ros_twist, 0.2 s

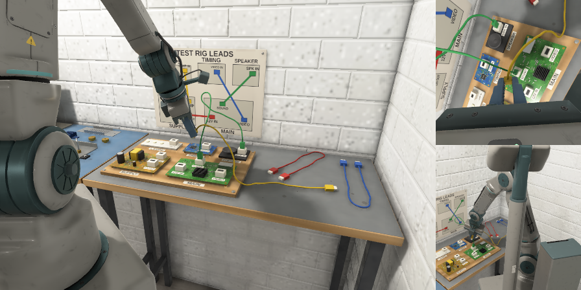R 468 197 928, 42 4 -90, -48 -84 -27, 14. Base. Camera 50 -413 1204, 59 70 -40, 76 -65 -1

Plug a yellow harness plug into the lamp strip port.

twist: {linear: {x: 0.032, y: 0.174, z: 0.006}, angular: {x: -0.44, y: -0.52, z: 1.51}}
gripper: {position: 0.000}
cmd_vel: {linear: {x: 0.000, y: 0.000}, angular: {z: 0.00}}
